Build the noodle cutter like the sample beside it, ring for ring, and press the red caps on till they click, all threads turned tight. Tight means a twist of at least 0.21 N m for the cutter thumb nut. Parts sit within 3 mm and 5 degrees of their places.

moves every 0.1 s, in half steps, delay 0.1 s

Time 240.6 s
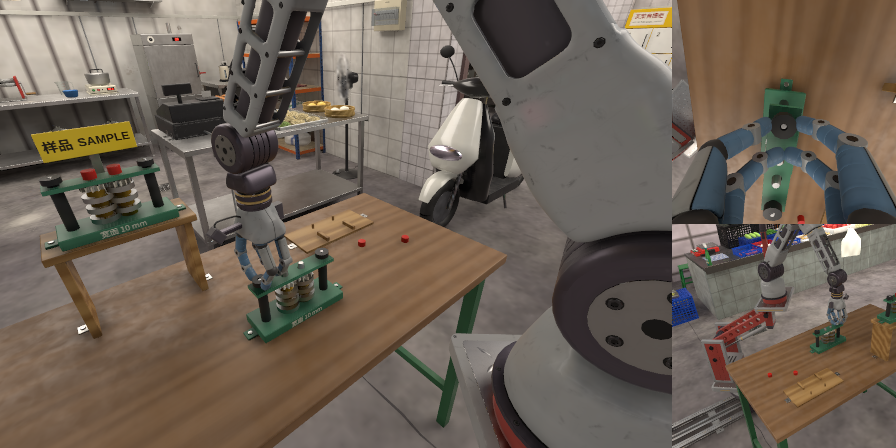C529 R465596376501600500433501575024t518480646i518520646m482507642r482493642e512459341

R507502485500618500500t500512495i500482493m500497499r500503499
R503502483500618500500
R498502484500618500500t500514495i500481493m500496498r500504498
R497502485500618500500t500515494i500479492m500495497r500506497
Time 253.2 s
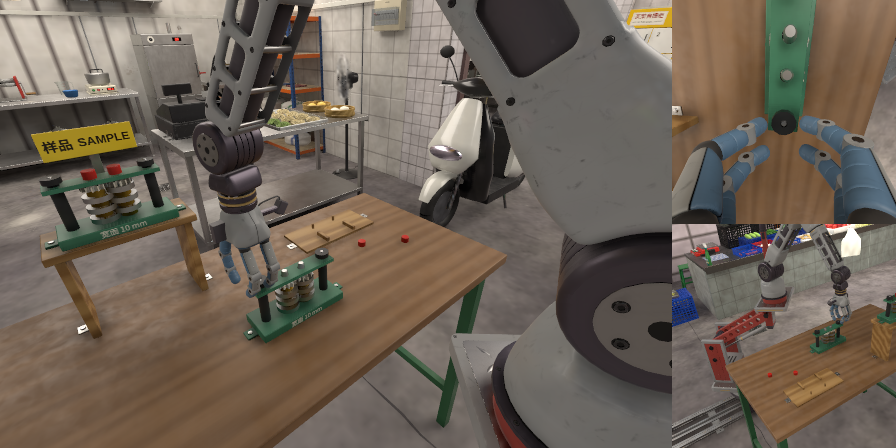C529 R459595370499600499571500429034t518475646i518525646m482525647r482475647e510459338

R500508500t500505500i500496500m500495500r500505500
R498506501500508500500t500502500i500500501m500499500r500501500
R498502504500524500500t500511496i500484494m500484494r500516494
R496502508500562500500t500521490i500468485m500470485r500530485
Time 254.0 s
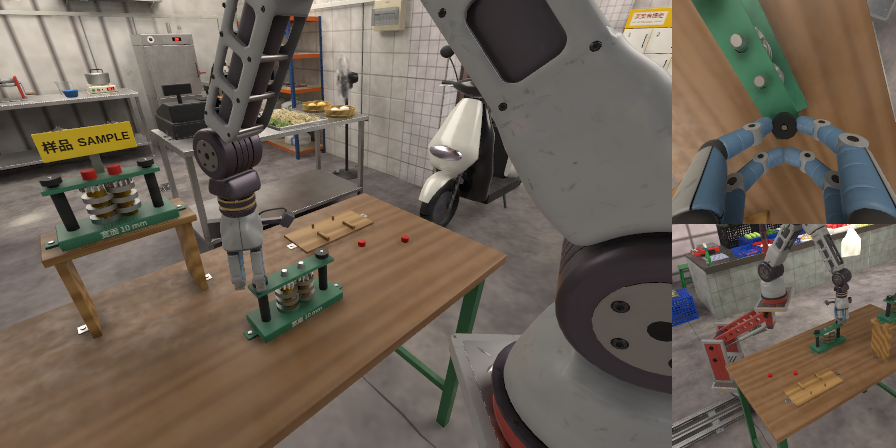C529 R458597373499600500513500401023t518482645i518520646m482505641r482495640e508461340

R506500515500618500500t500518493i500473489m500488495r500512495
R509500513500618500500t500516494i500476491m500490496r500510496
R511500512500618500500t500514495i500479492m500493497r500507497
R514500509500618500500t500512496i500481494m500495498r500504498
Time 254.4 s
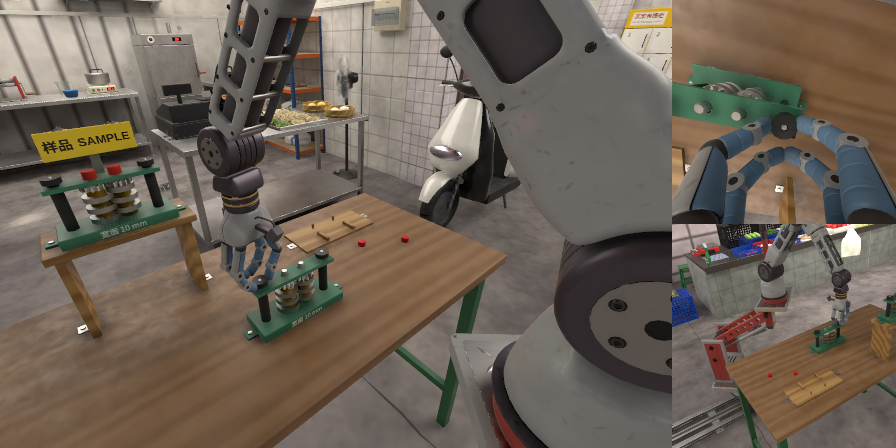C529 R459597376500600501432500427023t518481646i518520646m482506642r482494642e509461342

R516500505500618500500t500511497i500483495m500497499r500502499
R517500503500618500500t500510497i500485495m500499499r500501499
R516500498500618500500t501508497i500487496m500501500r500499500
R515500494500618500500t501507498i500489497m500502501r500498501
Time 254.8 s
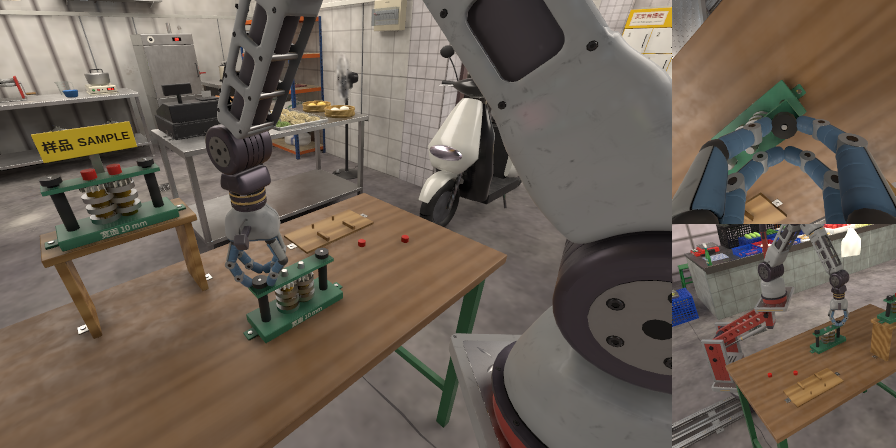C529 R463597377500600500400500507024t518481647i518521647m482506643r482493643e510461342

R514502492500618500500t500506498i500490497m500503501r500497501
R512502489500618500500
R509500486502618499500t500506498i500491497m500502501r500498501
R507500485502618499500i500490497
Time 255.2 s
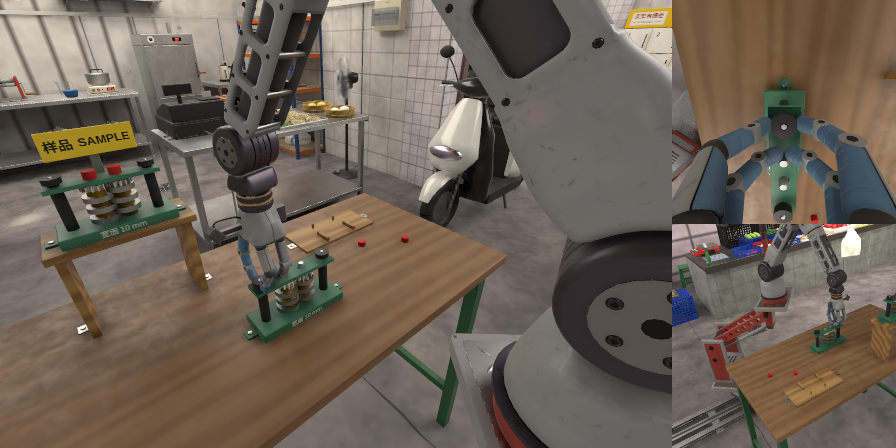C529 R466597375501600500442501581025t518480647i518521647m482509644r482490643e512459342

R503502483500618500500t500507498i500489497m500499500r500501500
R498502484501618502500
R497500485500618500500
R492500486500618500500i500490497
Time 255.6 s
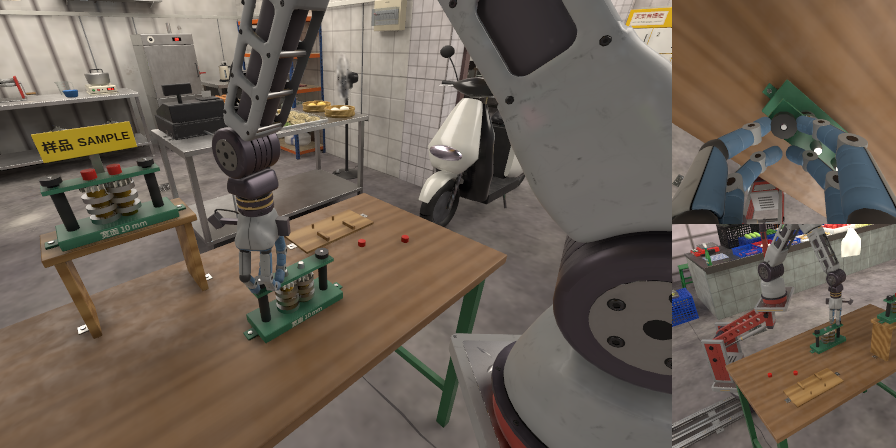C529 R466597372501600500526500597025t518480647i518520647m482509644r482490644e512458340

R489502488500618500500t500507498i500491497m500501500r500499500
R486502491500618500500t500506498i500492498m500502501r500498501
R485502493500618500500i500493498m500503501
R484502499500618500500r500498501
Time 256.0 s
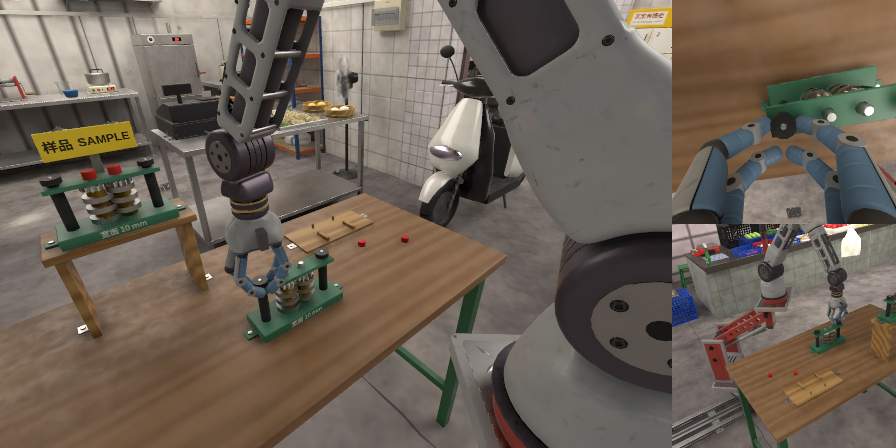C529 R464597369500600499591500541025t518480647i518520647m482510644r482490644e511459339

R486500501500610500500
R490500500500570500500
R496502501500526500500t501507498i500492497m500499499r500501499
Ri500491497m500498499r500502499
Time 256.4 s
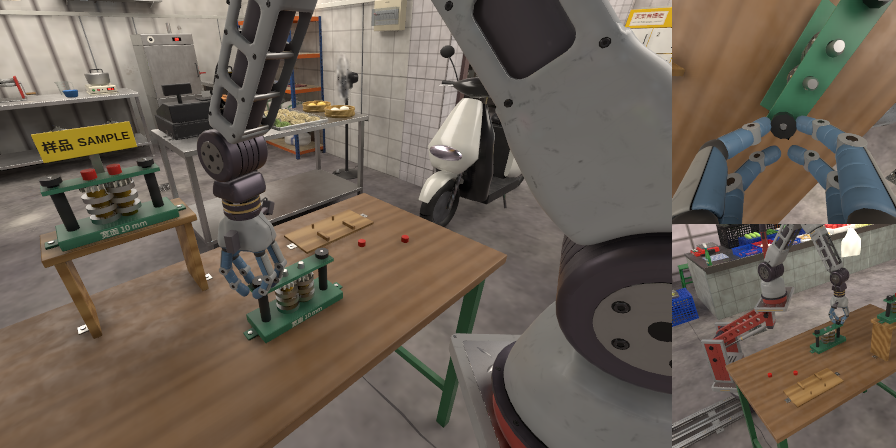C529 R461597369499600499595500470025t518480647i518520647m482512645r482488645e509459338

Rt500508498i500490497
R500500500500500500500t500506498i500492497
R500500500500506500500t500502499i500497499r500499500
R500500500500510500500t500499500i500501500m500501500
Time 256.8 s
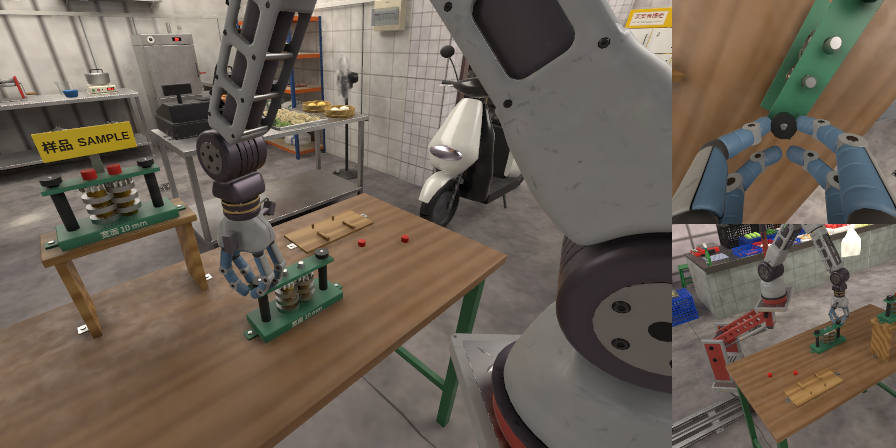C529 R461597369500600499595500468025t518480647i518521647m482510644r482490644e509459339

R501498502500504500500m500502500r500498500
R503496500500488500500t500499500i500501500m500503500r500498500
R507494500500450500500i500501500
R512490499500412500500t500497500i500503500m500504501r500496501
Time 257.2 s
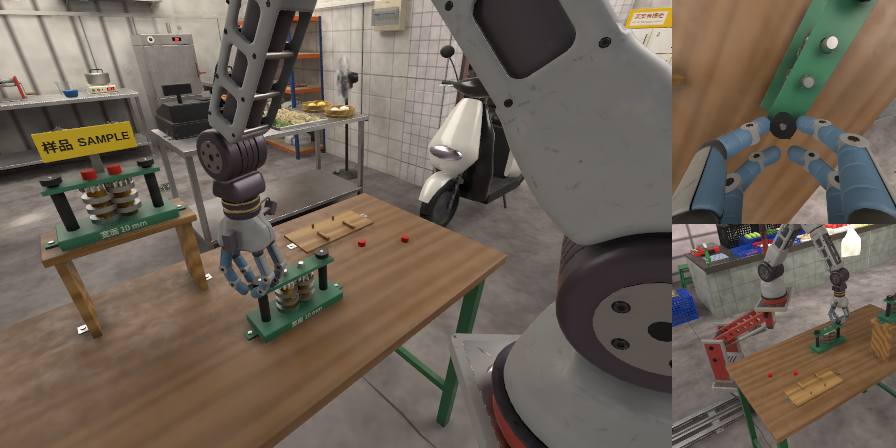C529 R461597369499600499595500468028t518478647i518522647m482512644r482488644e510459338

R514490499500394500500t500495500i500505500m500509502r500491502
R515492504500390500500t500497500i500504500m500510502r500490502
R515496507499390498500i500501500m500509501r500491501
R512498509499390498500t500501500m500506501
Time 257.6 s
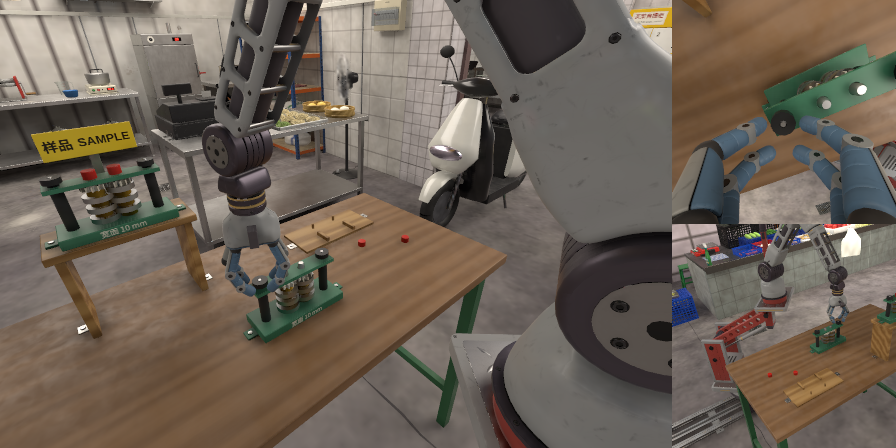C529 R464595369500600499592501539037t518474647i518526647m482519646r482481646e512457338

R509500513500390500500
R508500514500390500500r500498501
R505500514500390500500
R502500513500390500500
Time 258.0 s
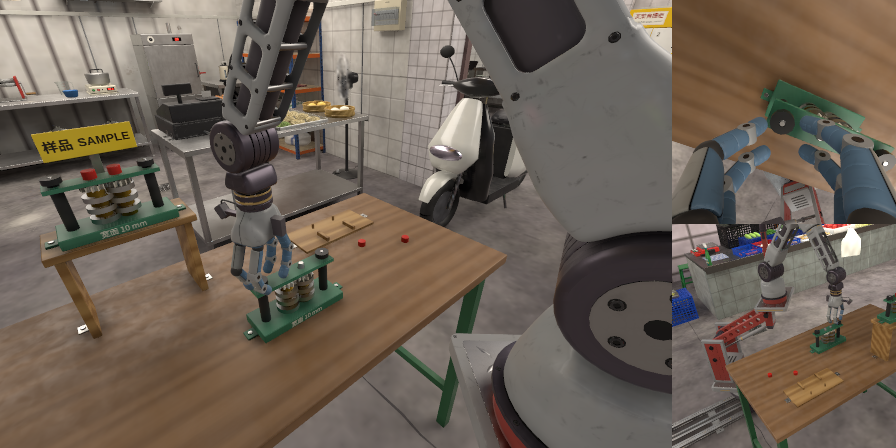C529 R466595372501600499534500594035t518474647i518526647m482525646r482475646e513457339

R499500516500390500500
R496500515500390500500
R492502513500388500500
R489500513500388500500
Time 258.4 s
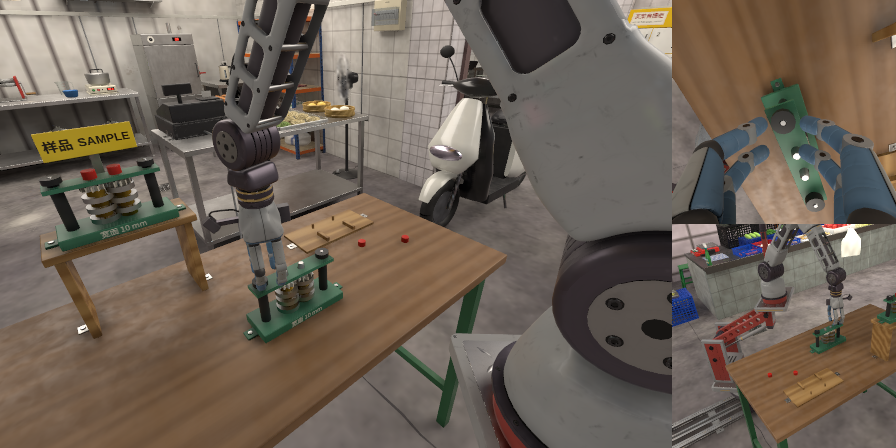C529 R466595375501600500454500589035t518474647i518526647m482525646r482474647e513458340

R487500509500390500500
R486500505500390500500
R485502503502390499500
R484500502502390499500
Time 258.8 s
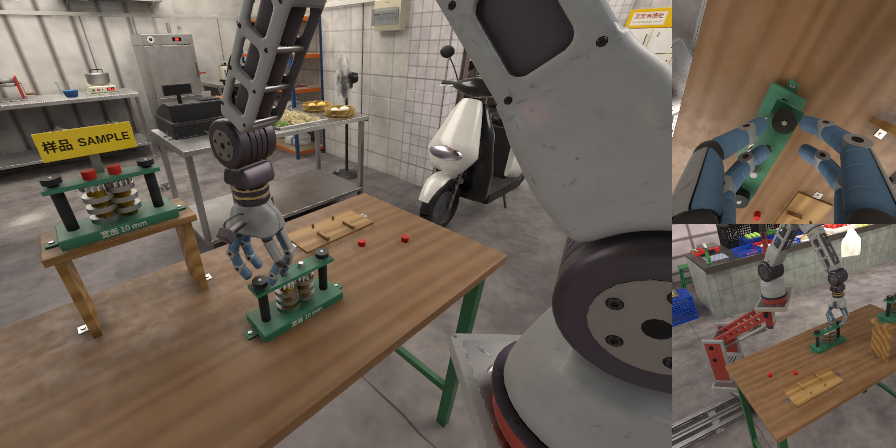C529 R464595377500600500403500526035t518474647i518526647m482525646r482474647e512459341

R485500496500390500500
R486500495499398498500
R492500496500432500500
R496500498500470500500
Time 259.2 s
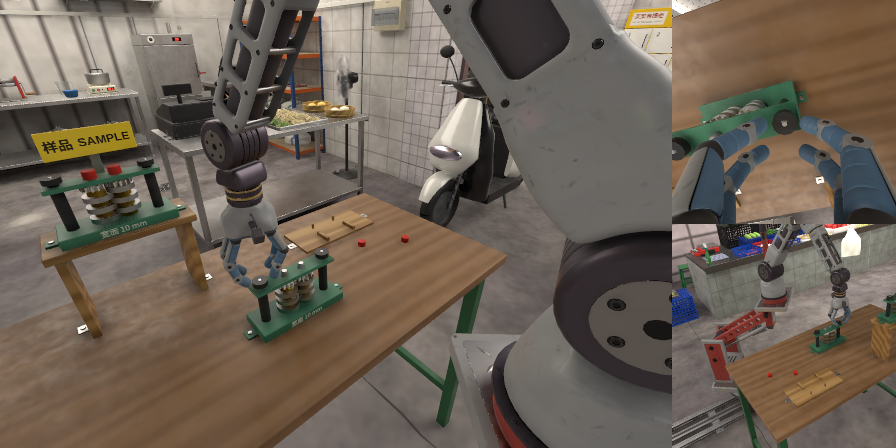C529 R460595377500600501414500448035t518474647i518526647m482525646r482474647e510460341

R499500498500492500500
R500500500500498500500
hold
R500500500
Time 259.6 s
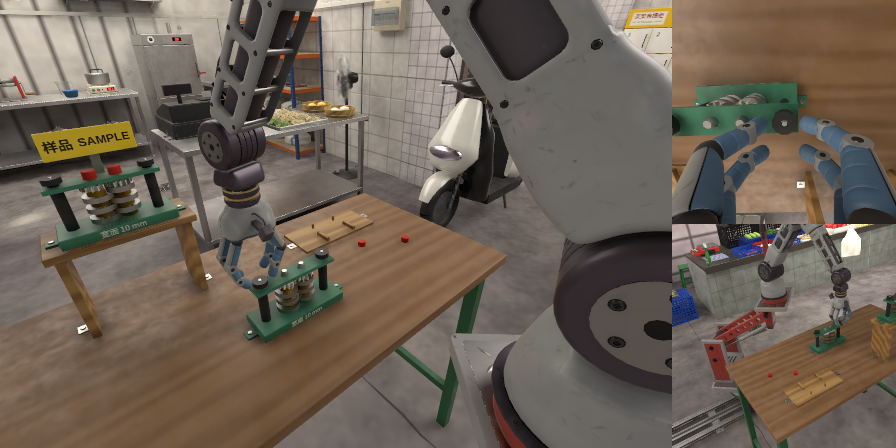C529 R460595376500600501422500437035t518474647i518526647m482525646r482474647e510460341

hold
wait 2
R499506498t500505500i500496500m500497500r500504500
R498512497t500506500i500493500m500493500r500508500
R498514497t500506500i500490500m500490500r500506500
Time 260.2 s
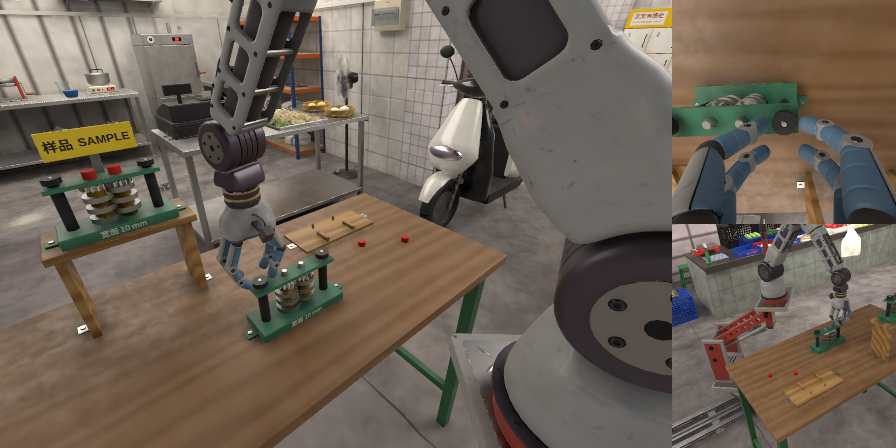C529 R460595376500600501422500437031t518477647i518524647m482524646r482476647e510460341

R500508500500502500500t500501500i500495500m500495500r500506500
R501504502500510500500t500501499i500501500m500495500r500505500
R503504500500524500500t500515495i500482493m500485494r500517493
R507502502500558500500t500526488i500466483m500471484r500530483
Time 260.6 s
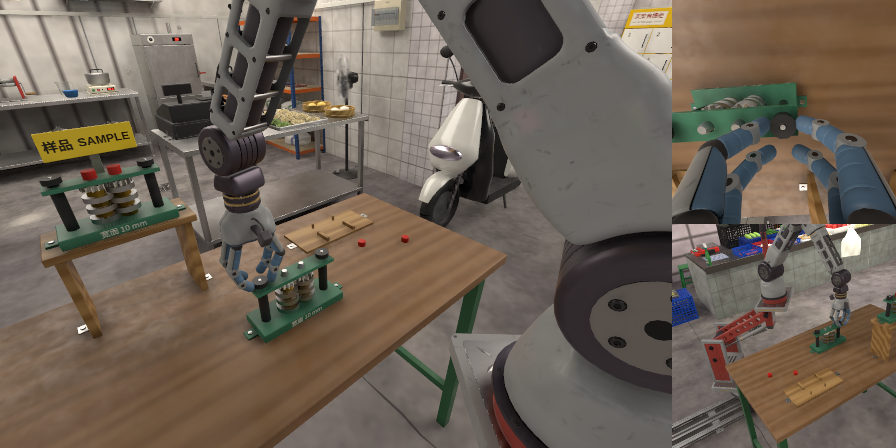C529 R460597376500600501419500441026t518478647i518520647m482515646r482484647e509461342

R512500503500592500500t500533483i500458474m500465476r500535476
R517500503500608500500t500531485i500460477m500475484r500525484
R517500500500610500500t501529486i500461478m500477486r500523486
R515500497500610500500
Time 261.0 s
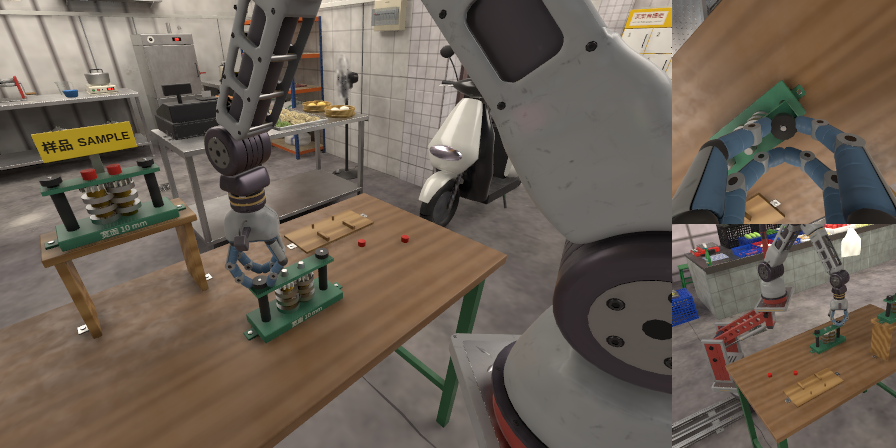C529 R462597377501600501400501504022t518481646i518519646m482505641r482495641e510461342

R515500494500610500500t501528487i500462479m500478487r500522487
R513500491500608500500t500527487
R511500487500608500500r500521487
R508500484500610500500i500463480m500479488r500521488
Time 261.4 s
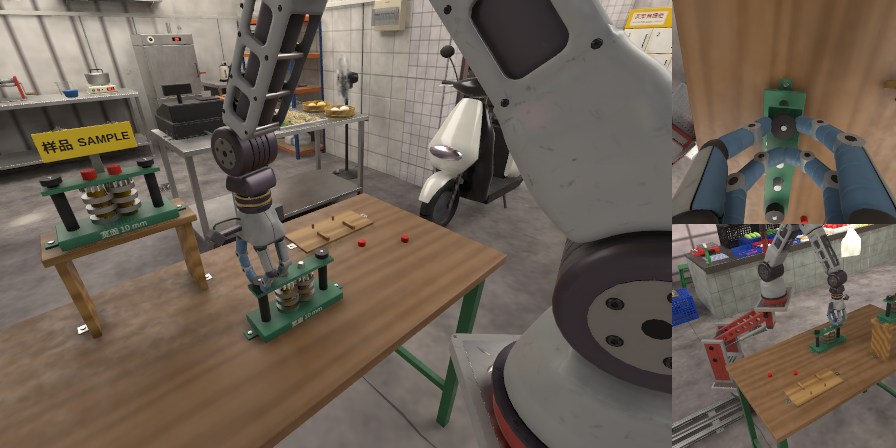C529 R465597376501600500435501576022t518481646i518519646m482505641r482495641e511460342

R505500484500610500500
R503500483500610500500
R500500483500610500500t500525488i500463480r500520488
R497500485500608500500
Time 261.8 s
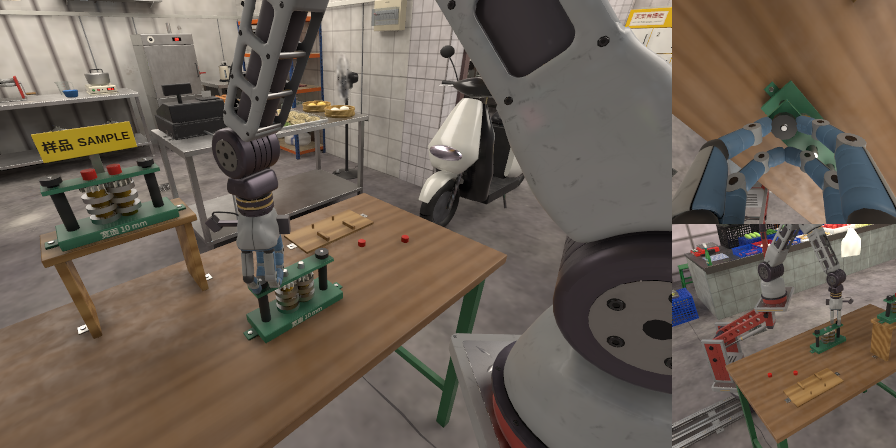C529 R466597373501600500501500600022t518481646i518520646m482505642r482495641e512459340

R494500485500608500500
R491500487500610500500
R489500488500608500500
R488500491500592500500
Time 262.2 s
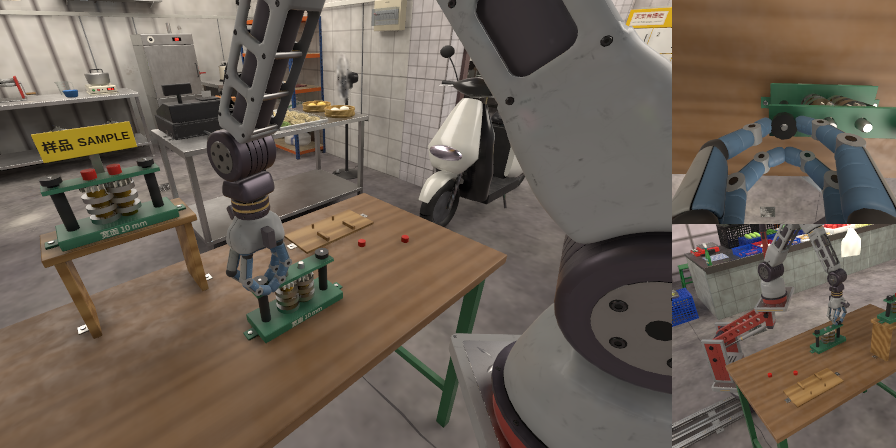C529 R465597370500600499580500560023t517481646i518519646m482505642r482495641e511459339

R492500493500572500500
R496500491500556500500t501524489i500464481m500480488r500519489
R497500492500542500500
R500500493500524500500
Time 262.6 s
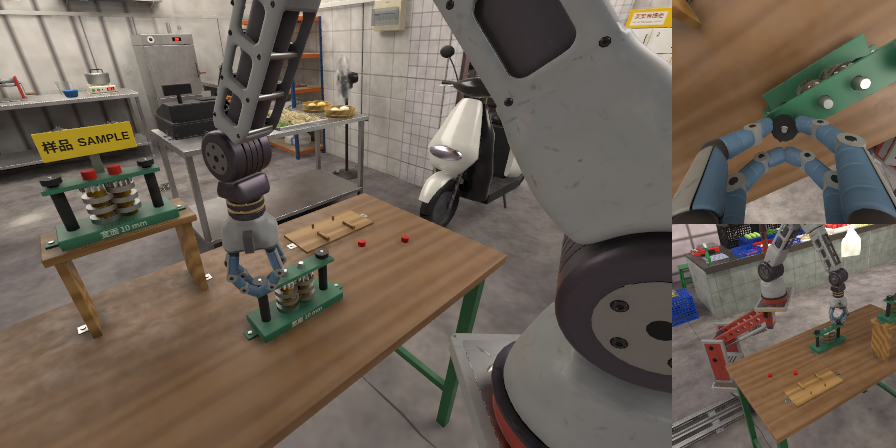C529 R463597370500600500599501514022t517482646i518519646m482505642r482495641e510459339

hold
R501500492
hold
Rt501518493i499472487m500485492r500515492
Rt500506498i500490497m500495498r500505498
Rt500499500i500500501m500500501r500500501
Ri500501500m500501500r500499500
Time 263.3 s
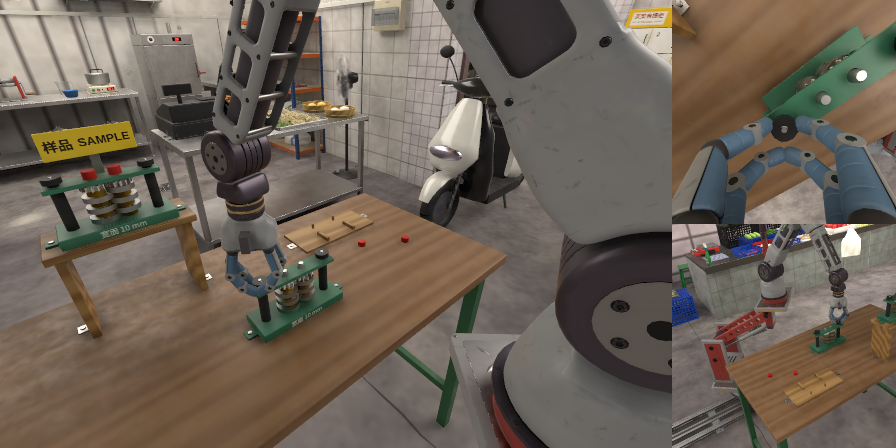C529 R462597370499600500600501508023t518481646i518520647m482506642r482495642e510459339

hold
Rt500500499i500499499m500500499r500500499
Rt500498499i500501499m500502499r500498499
Rt500493500i500505499m500510502r500489502
Rt500491500i500507499m500515503r500484503
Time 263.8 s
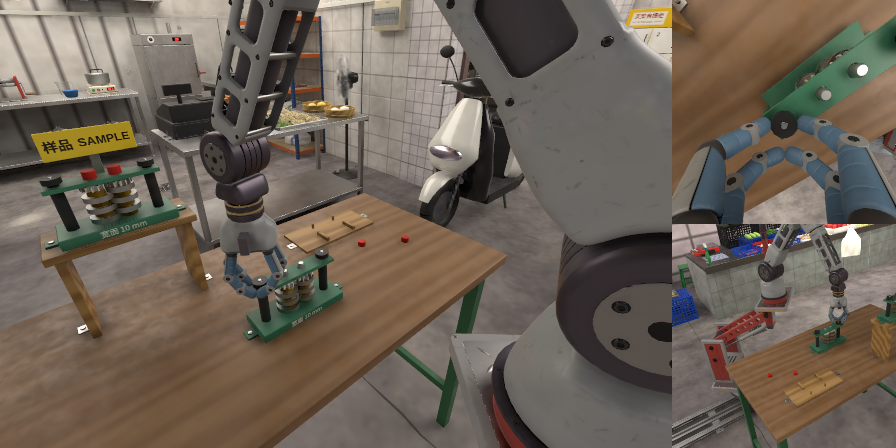C529 R462597368500600500600500507028t518478646i518523647m482508642r482493642e510459338

Rt500495501i500504500m500515504r500485504
Rt500500501i500501500m500510502r500490502
Rm500506501r500495501
R500496500r500497501
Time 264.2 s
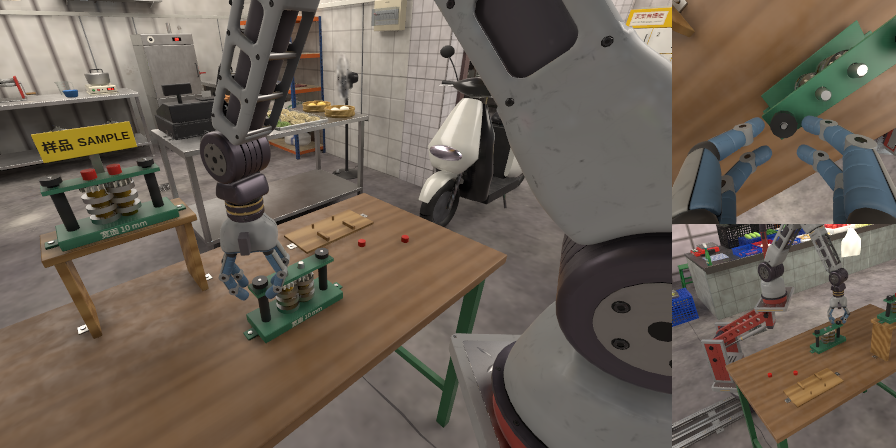C529 R463597369500600500600500507040t518471647i518528646m482524646r482476646e510459338

R500486500
R504476505t501500500
R520470520
R538470539499498498500
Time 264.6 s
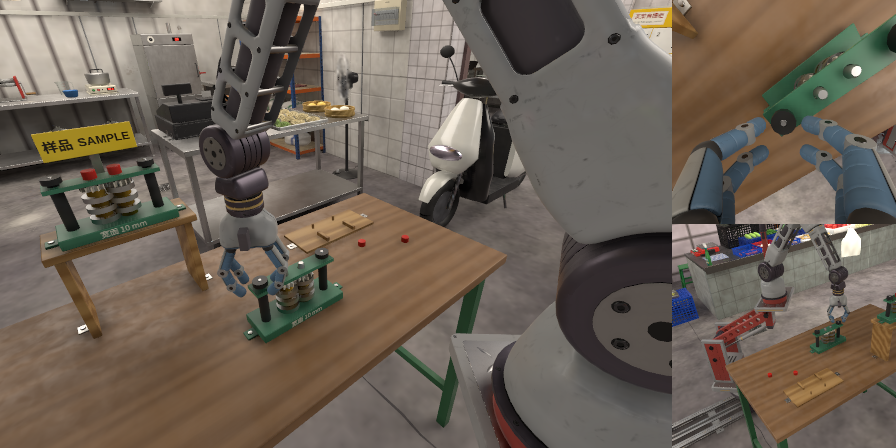C529 R463594369500600500600500507039t518473647i518527646m482526646r482473647e512457337

R557476557499488498500
R567484567500476500500
R573488573500464500500
R573492573500456500500
